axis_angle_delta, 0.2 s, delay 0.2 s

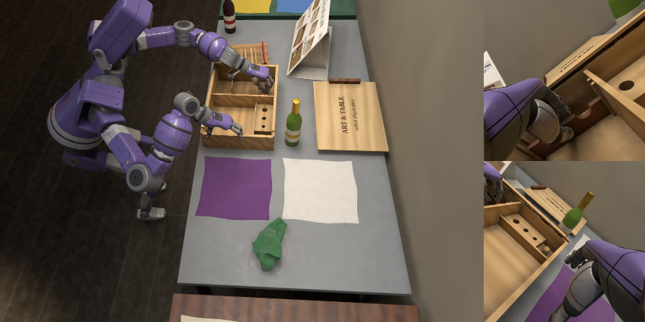R 514 -290 151, 0 0 -100, 100 0 0, 96, tips 15 -12 123, 21 106 124, 4 106 125, -13 107 122. L 720 30 46, 27 -3 -96, -94 23 -27, 6, tips 15 -35 124, 25 -57 126, 6 -57 126, -10 -43 55. Base. Camera 541 -1133 1202, 2 56 -83, 99 -10 -4

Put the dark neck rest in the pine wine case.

left position: -0.1 0.1 0.0; rotation: -0.22 -0.87 -0.45 0.1; gripper: 1.4; thumb: 0.0 0.3 0.0; index: 0.0 -0.4 0.0; middle: 0.0 -0.4 0.0; ring: 0.0 0.0 0.0
base: 0.0 0.0 0.0
